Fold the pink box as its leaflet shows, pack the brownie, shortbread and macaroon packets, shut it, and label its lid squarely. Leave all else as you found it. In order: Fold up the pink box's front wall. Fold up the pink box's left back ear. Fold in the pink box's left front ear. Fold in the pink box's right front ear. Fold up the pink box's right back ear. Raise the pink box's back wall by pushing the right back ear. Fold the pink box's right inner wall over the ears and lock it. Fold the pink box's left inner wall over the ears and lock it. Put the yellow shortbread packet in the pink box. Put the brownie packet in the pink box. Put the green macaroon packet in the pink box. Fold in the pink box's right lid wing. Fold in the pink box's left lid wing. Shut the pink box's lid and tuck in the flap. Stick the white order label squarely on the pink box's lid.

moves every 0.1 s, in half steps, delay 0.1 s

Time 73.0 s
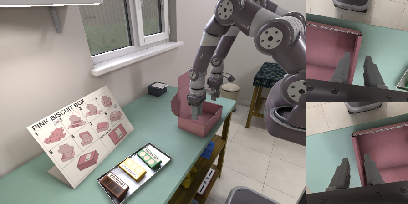C528 R582619469502600498436500424032e609501454 L544619424503600498436500423032e563502399

R501456498e497458501 L503454499e499458502
R503456499e497458501 L503454497e499458502
R503462499e495464502 L503462499e496464505
R503476499e492476504 L501478498e495476509
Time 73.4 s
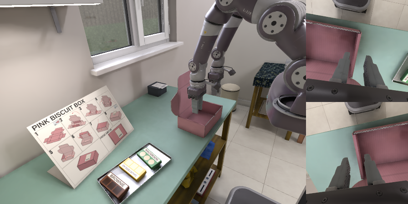C528 R582611468502600498436500424032e609492454 L544610424503600498436500423032e563492399

hold
R500498500
hold
hold
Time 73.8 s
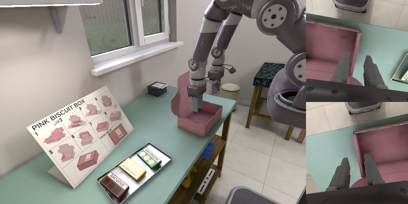C528 R582609469502600498436500424032e608489454 L544609424503600498436500423032e563489400

L503496499
B500503500
B499515500
B499531500
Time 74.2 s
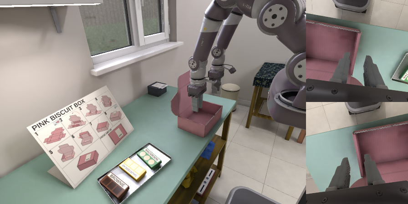C528 R582609468502600498436500424032e608489454 L544608424502600498436500423032e563489400

B498545500
B498553501
B498553501
B498544500
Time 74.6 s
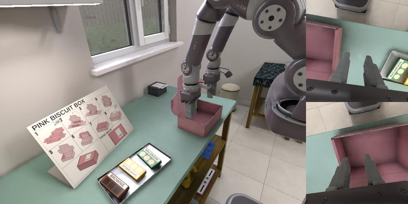C528 R570609452502600498436500423032e597489441 L532608408503600498436500423032e552489387

B499529500
B500513500
hold
hold
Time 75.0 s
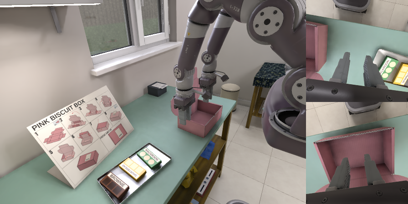C528 R563609444503600498436500423032e589489431 L526608400503600498436501423032e545489376

hold
hold
hold
hold
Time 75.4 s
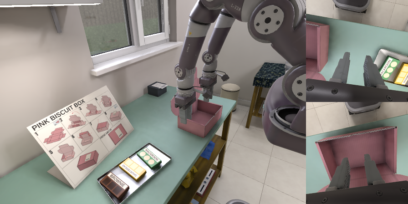C528 R564609445502600498436500423032e589489431 L526608400503600498436500423032e545489377

hold
hold
hold
R505498504499500502497 L498504499
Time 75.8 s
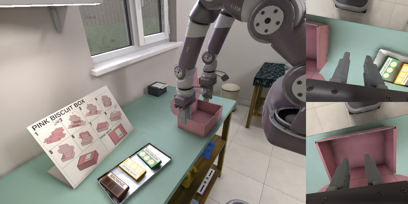C528 R564609445502600498436500423032e589489431 L526608400503600498436500423032e544489376

R517496534501500509496 L483528500
R534496568503502516500 L463554503
R544496589502502518497 L434558499
R545496591502502518500 L413544487
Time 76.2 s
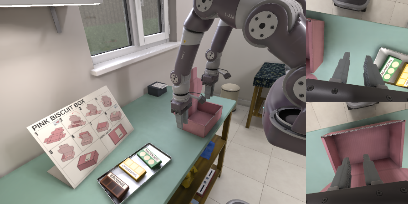C528 R568608454495600498435495424025e594488436 L521616401503600498436500423032e541495378

R543494591501502520497 L399524456
R544496587503502520500 L392508428
R544496587504502518497 L389500414
R544494589504502518500 L389500409501500503506
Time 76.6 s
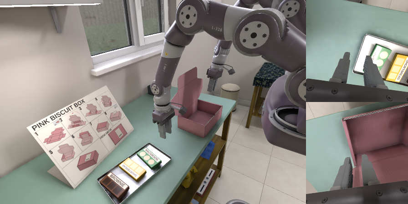C528 R577608474481598499435487425019e606489448 L499621391503600498436501423032e528503372

R544496589503502520497 L389504414
R541496584504500518500 L390510418499502502532
R527498555502500511497 L394526429500504504500
R510498519 L408540444504504506500
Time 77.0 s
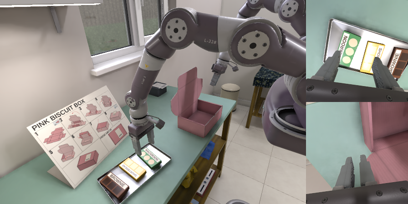C528 R586607492468595501437479425013e618493457 L477622374503600499435501424070e516509359

R502498501502500501497 L442530466502504505500
L476512485
R503498499500500500497
hold
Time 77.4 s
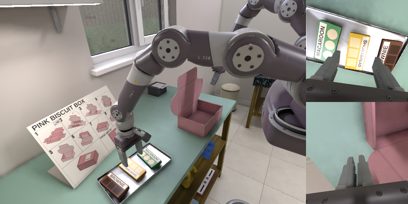C528 R586607493467594501437479425005e620494458 L466628368501600500433500426070e510518353

R503498499500500500497
hold
hold
R499498497 L501498498
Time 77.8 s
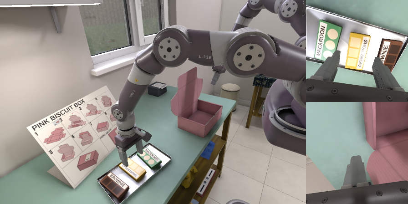C528 R586607493467594501437479425000e620494458 L467628368500600500433500426070e510518353

R499498497 L498496499
hold
hold
hold
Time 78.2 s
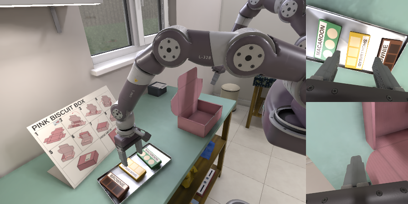C528 R585607493467594501437479425000e619494458 L466627368500600500433500426070e510518353

L495520502
L489544507
L488556508
L488554508
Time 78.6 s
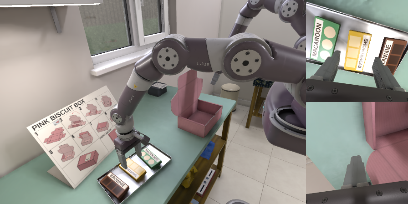C528 R586607493467594501437479425000e619494458 L465633369501600499433500426070e509523354

L492558504
L498558499
L503546499
L503528499
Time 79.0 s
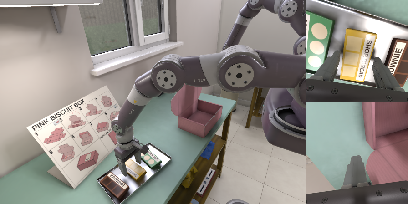C528 R585607493467594501437479425000e619494458 L463645370501600499433500426070e508536354

hold
hold
hold
L503502499502500501497
hold
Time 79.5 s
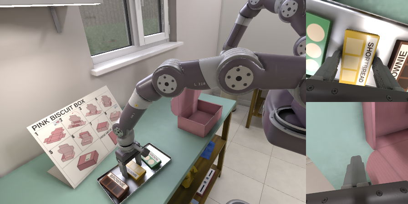C528 R586607493467594501437479425000e619494458 L463647370500600500433500426070e508540354

hold
L503500499499500497497
hold
L503500499500500500497
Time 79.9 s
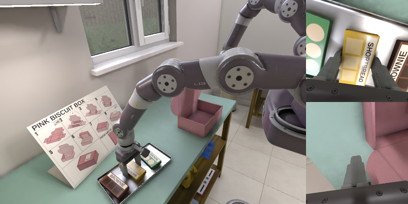C528 R586607493467594501437479425000e619494458 L463647370500600500433500426064e508539354

hold
L503502499500500500497
hold
L503500499500500500497
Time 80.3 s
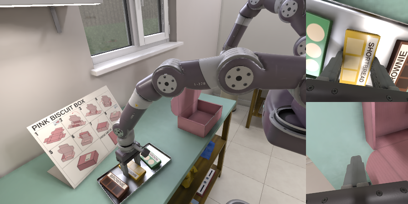C528 R586607493467594501437479425000e619494458 L463647370500600500433500426058e508539354

hold
hold
hold
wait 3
L507456503
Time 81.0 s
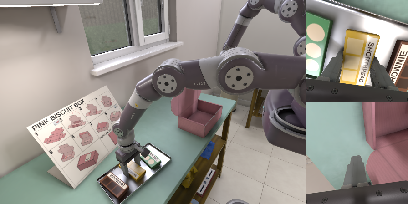C528 R585607493467594501437479425000e619494458 L463647370500600500433500426056e508539354

L517414511
L539396527
L568414540
L592440556
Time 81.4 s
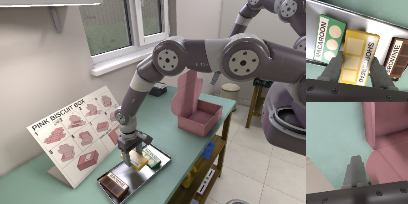C528 R585607493467594501437479425000e619494458 L468633374499600500433499425056e510525356

L606464565
L611476569
L615478570
L613478568
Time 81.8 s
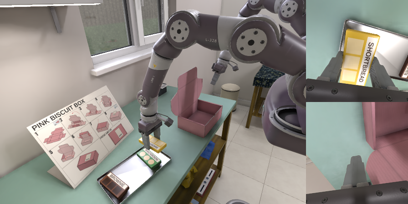C528 R585607493467594501437479425000e619494458 L489626388499600500433499425056e520510366

L613480568
L612482572
L610484577
L603486585
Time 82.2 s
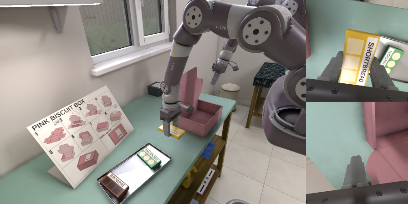C528 R586607493467594501437479425000e619494458 L512622403499600500433499425056e533504378

L597490589501498498500
L591494594
L588496601
L586498602
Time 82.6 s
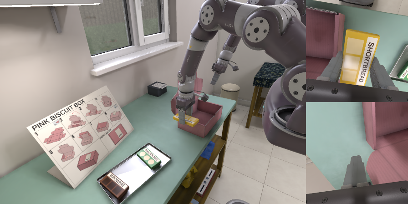C528 R586607493467594501437479425000e619494458 L532621422499600499434499425056e548504389

L586498602
L586496602503498499500
L586500602
L581512596
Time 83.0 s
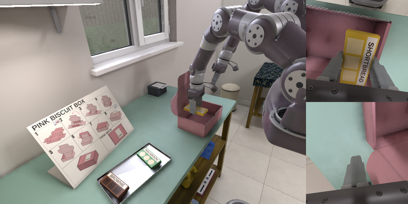C528 R586607493467594501437479425000e619494458 L549621443500600499435499424056e561511398

L572530587
L549560557
L527588529
L512598509
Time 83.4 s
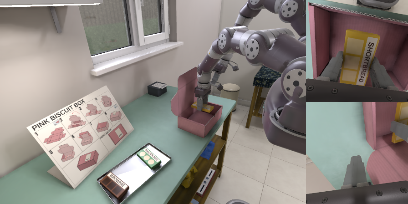C528 R586607493467594501437479425000e619493458 L561630459500600499435499424056e570527405

L504592500502500501500
L501566498
L501538498
L501514498
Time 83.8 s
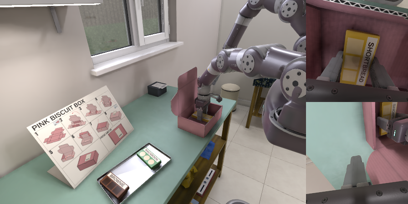C528 R586607493467594501437479425000e619493458 L562647460500600499435499424056e571546406

L501502498503500499507
hold
hold
L499498497
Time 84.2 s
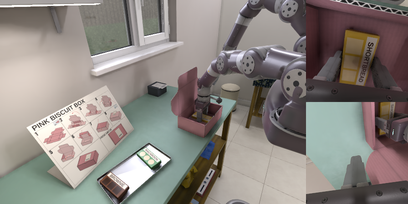C528 R586607493467594501437479425000e619494458 L562648460500600500435501424063e571548405

hold
hold
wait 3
L502498494
hold
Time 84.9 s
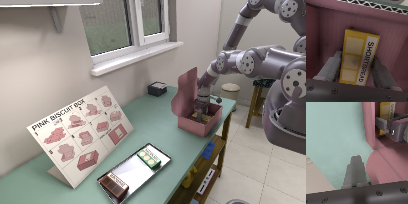C528 R586607493467594501437479425000e619494458 L562648460500600500435501424063e571548405

hold
hold
L499472497
L499444497499500502503
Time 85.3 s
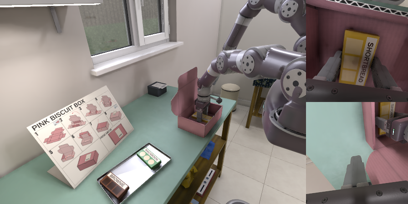C528 R586607493467594501437479425000e619494458 L562648460500600500435500424063e571547405

L501412498
L500396494
L486392480
L468404460
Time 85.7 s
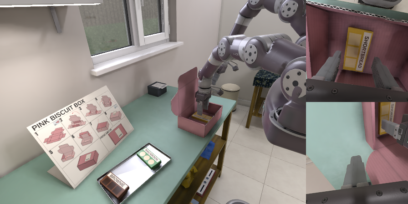C528 R586607493467594501437479425000e619494458 L562633459499600500435500424066e571531406

L443440430
L424476406
L415494391
L415498391
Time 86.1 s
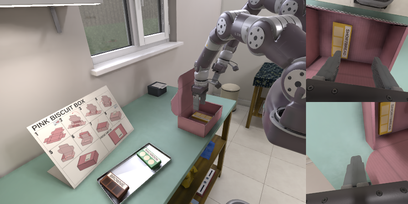C528 R586607493467594501437479425000e619494458 L552620447500600501435500424066e564512400

L415498391498500499500
L415498391
L413500391
L412500393500498500500
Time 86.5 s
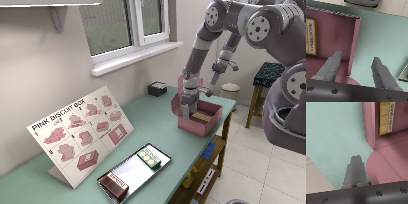C528 R586607493467594501437479425000e619494458 L534620425500600500435500424066e552504390

L410502398
L407504401497496501500
L405506407497494501500
L401508410499494502503
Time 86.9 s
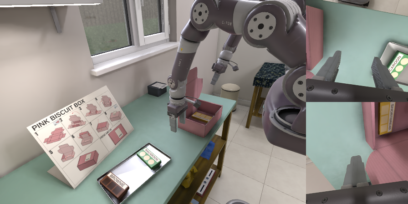C528 R586607493467594501437479425000e619494458 L516621404501600501436501423066e538502379

L399510411499494502500
L396510412499492502500
L396510412499492502500
L397508415499492502500
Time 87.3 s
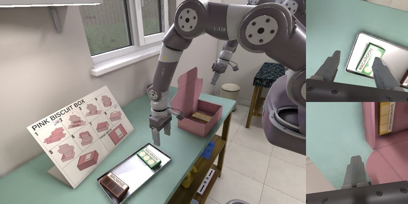C528 R586607493467594501437479425000e619494458 L495623386501600500440501420069e524505367

L399508415499494502500
L397508415499494502500
L398510413499492502500
L397510415499492502500
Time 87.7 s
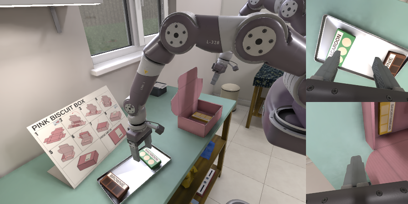C528 R585607493467594501437479425000e619494458 L474625369501600501444501417069e514512354

Re498502499 L397510415499492502500e456560445
L404508419499494502500
L437506445
L477502476499498504500
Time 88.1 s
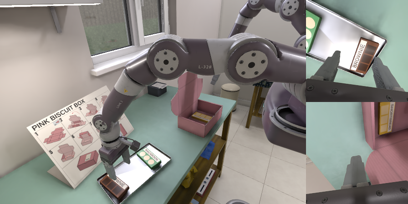C528 R585607493467594501437479425000e620494458 L454627352501600501448501414069e505524342

hold
L502496501
L499502502
L492522505500508500500
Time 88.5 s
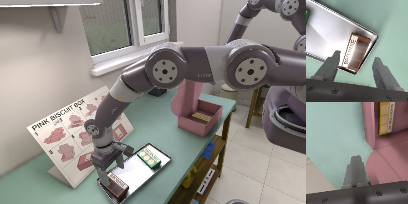C528 R586607493467594501437479425000e620494458 L451627349500600500449500414069e505526340

L486542510500516500500
L482554513500520500500
L482552513500518500500
L491544507
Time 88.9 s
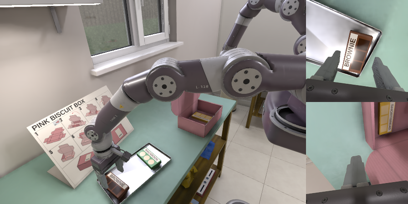C528 R585607493467594501437479425000e620494458 L448635351500600500441500419069e504537341

L497536501501504503500
L502528501
L502520501
L502508501
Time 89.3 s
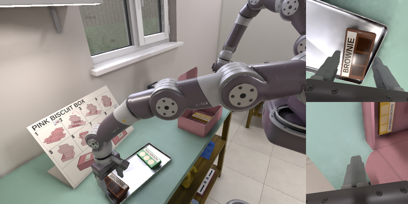C528 R585607493467594501437479425000e620494458 L447643352500600500437500422069e505550341

L503502499
hold
L503498499500500500497
hold
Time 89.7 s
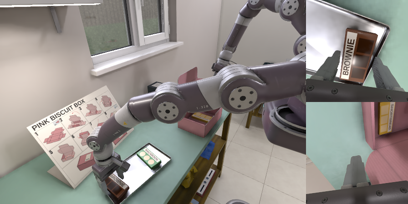C528 R585607493467594501437479425000e620494458 L447645352500600500437500422069e505551341

L503498499500500500497
hold
L503498499500500500497
hold
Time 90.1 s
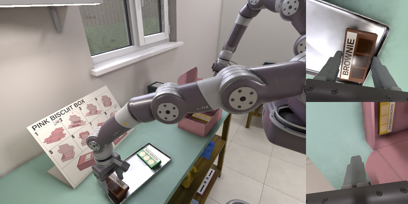C528 R585607493467594501437479425000e620494458 L446645352500600500437500422063e505552341

L503496499500500500497
hold
L503498499500500500497
hold
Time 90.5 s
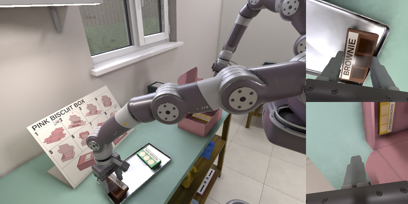C528 R585607493467594501437479425000e620494458 L446644352500600500437500422058e505552341

hold
hold
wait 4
L506498502
hold
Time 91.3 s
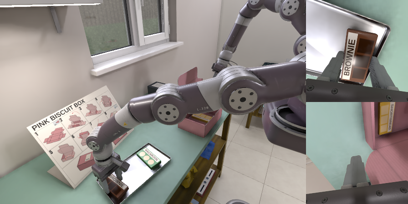C528 R585607493467594501437479425000e620494458 L446644352500600500437500422056e505553341

hold
hold
L509452505
L519408513
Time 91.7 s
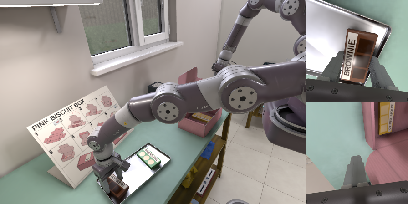C528 R585607493467594501437479425000e620494458 L447644352501600500438500422056e505552342

L543394533
L574418549
L594444567
L606468576
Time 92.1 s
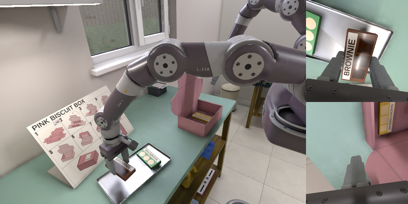C528 R585607493467594501437479425000e620494458 L457626360499600500437500422056e506525346

L613480581
L614482579
L614482579
L614484579
